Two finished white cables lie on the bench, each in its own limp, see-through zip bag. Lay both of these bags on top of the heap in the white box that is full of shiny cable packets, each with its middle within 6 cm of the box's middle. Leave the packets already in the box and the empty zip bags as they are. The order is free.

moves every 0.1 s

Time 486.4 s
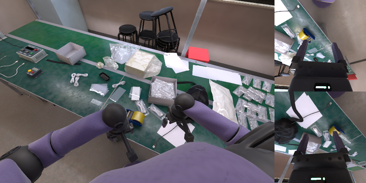C555 R539633300500600500407500464068e575577258 L485619283500600500407500464068e437575254

R499499499 L499499498
hold
R500499498e500502501 Le500502502
R500499498e502505502 L500499499e500505503
Re502508503 Le500507504
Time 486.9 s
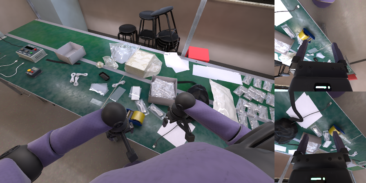C555 R539631300500600500407500464068e576576258 L485617283500600500407500464068e437574254

Re502509503 Le499509504
R499498499e503511503 Le499510505
Re503513504 Le500512506
Re504514505 Le500514506
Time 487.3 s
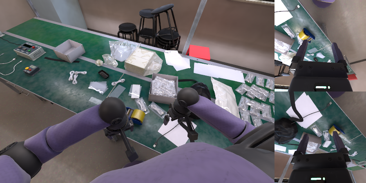C555 R539624300500600500407500464068e577574259 L485610282500600500407500464068e436572256

Re504515505 L499499498e500514507
Re503516505 Le501514508
Re503516506 Le502514508
Re502516506 Le502514508
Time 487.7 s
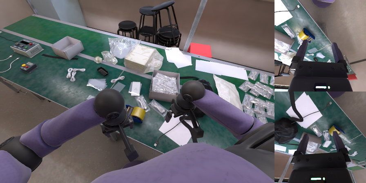C555 R539615300500600500407500464068e579571261 L485601282500600500407500464068e437569258

Re502516506 Le502514508
R500500498e502515507 Le501511509
Re501514506 Le499507510
Re500512506 L500500499e498503509
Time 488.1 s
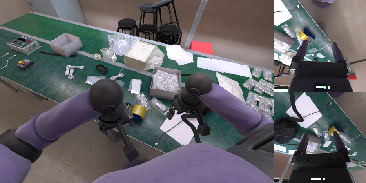C555 R540607299500600500407500464068e580570262 L485593281500600500407500464068e437566261

R499500499e500510506 Le498501508
Re500508505 L499501498e498501506
R500501498 Le499501504
hold
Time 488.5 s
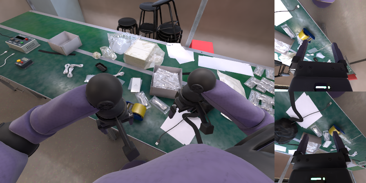C555 R540603299500600500407500464068e581569263 L485589281500600500407500464068e436563264

hold
hold
R500499501501499500500
R501499511503496502500e504493505
R502499522506493504500e507487508
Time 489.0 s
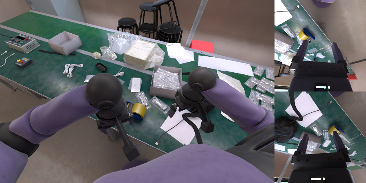C555 R540603301499600502408500461068e582568265 L485589281500600500407500464068e436563264

R503499531509491506500e505490508
R503499537511489507500
R503499539512487507500
R503498539512487507500
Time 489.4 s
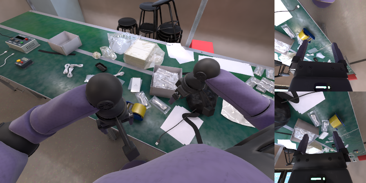C555 R542603317488598515416497446068e583565267 L485589281500600500407500464068e436563264

R503498539512488507500
R504498538512488507500
R503498533511489507500
R502498526509492505500
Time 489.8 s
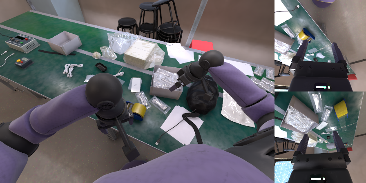C555 R543603334473593527427498431068e581565271 L485589281500600500407500464068e436563263

R501498514505496502500
R500499503502498501500
hold
hold
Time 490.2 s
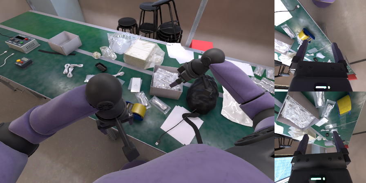C555 R544602338470591529430500428068e580565273 L485589281500600500407500464068e436563263

R499499498
hold
R499499497
R498499496
hold
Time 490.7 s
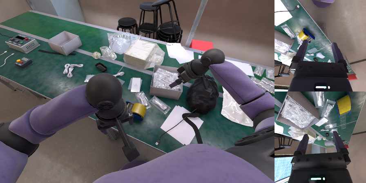C555 R543602338470591529430500428068e580565272 L485589281500600500407500464068e436563263

hold
hold
L500500499
R500503498e499503502 L500504499e500504501
R500509498e500508502 L499510498e500510501
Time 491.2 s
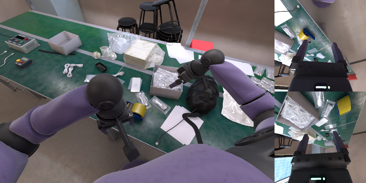C555 R543603338470591529430500428068e580564272 L485590281500600500407500464068e436562263

R500515498e501513503 L499515498e500516501
R499520498e501517503 L499519499e500519502
R499524499e500520502 L499524499e499521501
R500524499e499520502 L499525498e499522500
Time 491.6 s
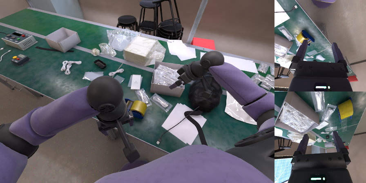C555 R543604337470591529430500428068e581563272 L485591280500600500407500464068e436562263

R500521498e500519502 L500522498e500520501
R499519498e500518502 L500519498e500519502
R499517498e500518503 L499517498e500519503
R500517498e500518502 L499518499e500519503
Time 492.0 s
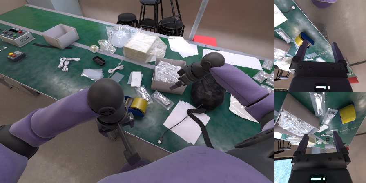C555 R544604336470591529430500428068e582562271 L486591279500600500407500464068e436562262

R500519498e500518502 L500520499e500519502
R500518498e500518502 L500519499e500519502
R500518498e500518502 L499518498e499519502
R499517498e500518503 L499517498e499518503
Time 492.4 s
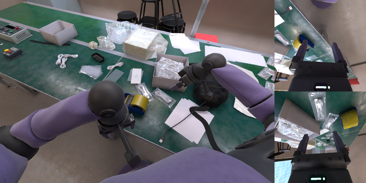C555 R544604335470591529430500428068e583561270 L486591278500600500407500464068e437563262

R499519498e500518503 L499519499e500519503
R500518499e500518503 L500519499e500519503
R500518499e500518503 L500519498e500519503
R500518498e500518502 L499519498e499519503
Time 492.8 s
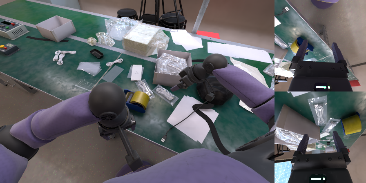C555 R545604334470591529430500428068e584560269 L487591277500600500407500464068e437562262

R500518498e501518502 L499518499e499519503
R499516498e501517503 L500516499e500519504
R499513498e502515503 L500513499e501518505
R500507498e502508503 L499508498e500511504
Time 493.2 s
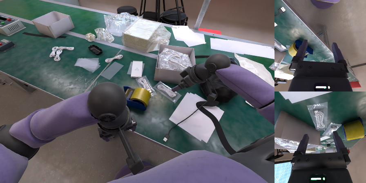C555 R545602332470591529430500428068e586558268 L487589276500600500407500464068e437562262

hold
hold
R500500498
L500500499
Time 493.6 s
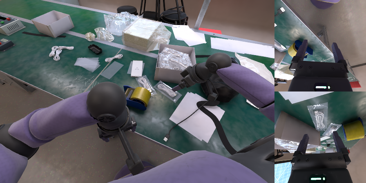C555 R545602332470591529430500428068e586558269 L487589275500600500407500464068e437563263

hold
R499502499
R496510502
R493518506
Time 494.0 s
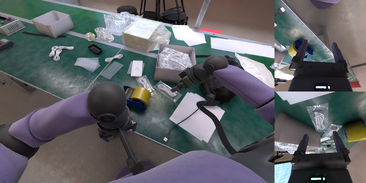C555 R544605334470591529430500428068e585560269 L487589276500600500407500464068e437563263

R490527509501501500500
R489530510
R490526507
R493520505
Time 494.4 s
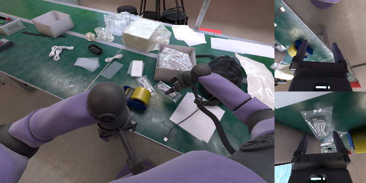C555 R540618338470590530430500429068e578567272 L487589276500600500407500464068e437562262

R495517503
R496514503
hold
R499501499
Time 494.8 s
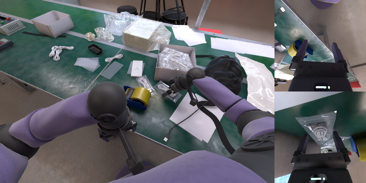C555 R539623339470590530430500429068e574571273 L487589275500600500407500464068e438563263

hold
R499499498500500500460
R499498499500500500460
R500499499500500500460
R500499498500500499460
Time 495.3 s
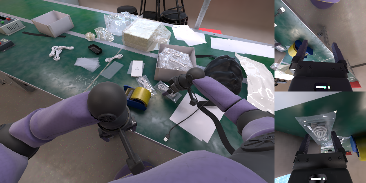C555 R539623339470590530430500429052e574571274 L487589276500600500407500464068e437563263

R500499498500500499490
R500499499500500500490
R499499499500500500490
R499499498500500500490
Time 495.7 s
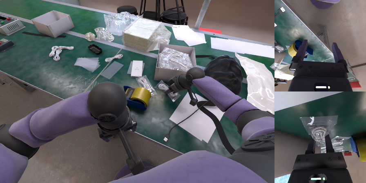C555 R539623339470591530430500429024e574571274 L487589276500600500407500464068e437563263

R500499498500500500490
R500499499500500500490
R500499499500500500490
hold
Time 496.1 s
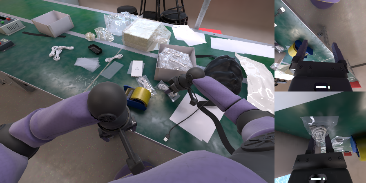C555 R539623339470591529430500429024e574571274 L487589276500600500407500464068e437563263

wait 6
R500499499
hold
hold
hold
R500487498
R500474498
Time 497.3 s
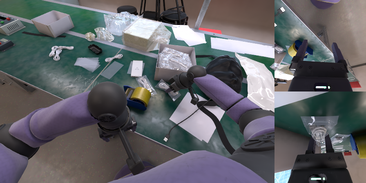C555 R539619339470591530430500429024e575570274 L487589275500600500407500464068e437563262

R500462499
R500452500
R502450505500503501500
R505453511500507501500
